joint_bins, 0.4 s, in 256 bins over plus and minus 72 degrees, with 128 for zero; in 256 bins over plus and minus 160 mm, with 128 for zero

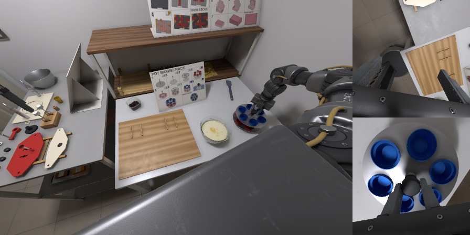R joints 61 81 -88 67 -64 6 146, 341 -719 878, -1 1 -100, -93 -38 0, 34. L joints 146 35 -132 114 -68 37 -154, 460 301 1242, 0 0 -100, 72 -69 0, 110. Torso joints 822. Base. Head -26 54. Camera 115 -32 1508, 53 -25 -81, -43 -90 0

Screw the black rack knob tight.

128 128 128 129 128 127 129 107 128 128 128 128 128 128 128 255 128 128 128 128 128 128
